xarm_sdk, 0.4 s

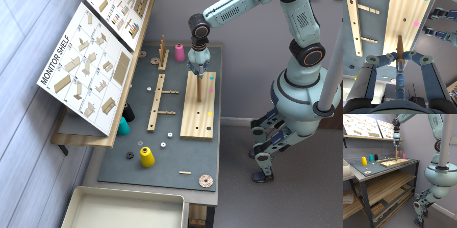R 463 109 1101, 0 0 -100, -95 32 0, 14, tips 0 -14 146, 13 7 146, -13 8 145. Base. Camera 463 1076 2053, 9 -61 -79, -100 -6 -8
arm.set_servo_cartesian([463.1, 108.8, 1101.3, -180.0, 0.0, -108.5])
arm.set_gripper_position(81)
arm.move_thumb(0.0, -13.8, 145.7)
arm.move_index(13.5, 7.3, 146.2)
arm.move_middle(-13.1, 7.9, 145.4)
base.move(0.0, 0.0, 0.0)

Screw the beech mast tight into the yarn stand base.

arm.set_servo_cartesian([462.3, 109.7, 1099.0, -179.9, 0.0, -155.6])
arm.set_gripper_position(110)
arm.move_thumb(0.0, 11.2, 129.7)
arm.move_index(-19.5, -11.9, 119.1)
arm.move_middle(17.1, -9.3, 121.3)
